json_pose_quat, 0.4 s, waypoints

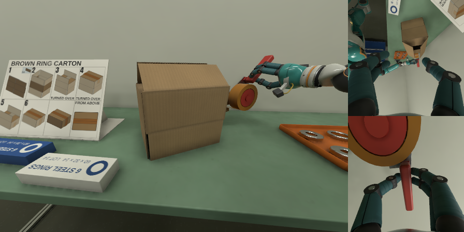R 645 -409 202, 97 24 -5, -13 68 72, 15, tips 0 -16 144, 12 16 146, -12 16 146. L 450 240 401, 10 -67 -74, 99 0 13, 70, tips 0 44 145, 12 -43 147, -12 -43 146. Base. Head -8 22. Camera 200 -13 233, 92 -13 -38, -14 -99 0
{"right": {"position": [0.645, -0.409, 0.202], "rotation": [0.595, 0.201, 0.698, 0.345], "gripper": 0.015, "thumb": [0.000, -0.016, 0.144], "index": [0.012, 0.016, 0.146], "middle": [-0.012, 0.016, 0.146]}, "left": {"position": [0.450, 0.240, 0.401], "rotation": [0.297, 0.674, 0.643, -0.209], "gripper": 0.070, "thumb": [0.000, 0.044, 0.145], "index": [0.012, -0.043, 0.147], "middle": [-0.012, -0.043, 0.146]}, "base": [0.000, 0.000, 0.000], "head": [-0.139, 0.384]}

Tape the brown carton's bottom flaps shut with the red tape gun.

{"right": {"position": [0.637, -0.406, 0.212], "rotation": [0.619, 0.197, 0.675, 0.349], "gripper": 0.000, "thumb": [0.000, 0.015, 0.126], "index": [0.012, -0.009, 0.134], "middle": [-0.012, -0.009, 0.134]}, "left": {"position": [0.450, 0.239, 0.400], "rotation": [0.296, 0.673, 0.645, -0.209], "thumb": [0.000, 0.044, 0.146], "middle": [-0.012, -0.042, 0.146]}}
